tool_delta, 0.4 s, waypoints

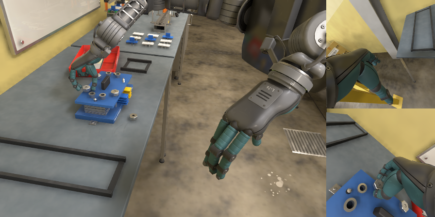R -253 445 777, 1 100 1, -100 1 3, 35, tips 16 21 125, 24 71 125, 6 71 125, -10 40 65. L 146 304 325, 0 100 0, 85 0 53, 96, tips 15 12 123, 21 -106 124, 4 -106 125, -12 -107 122. Base. Camera 533, 3 56 83, 100 -5 0

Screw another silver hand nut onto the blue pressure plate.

R501500499500502417499t499501500i500500500m499500499r500500500 L500500500500500500500 B500500500
